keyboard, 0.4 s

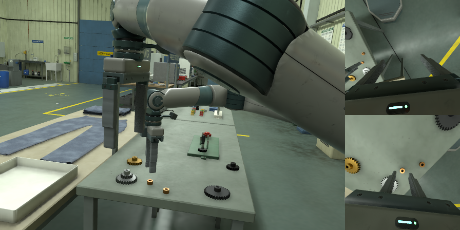R -55 400 972, 1 100 0, 35 0 -94, 44. L -92 168 588, 0 100 0, -31 0 -95, 128. Base. Camera 471, 1 20 98, 100 -7 0

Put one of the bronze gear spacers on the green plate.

R> f34
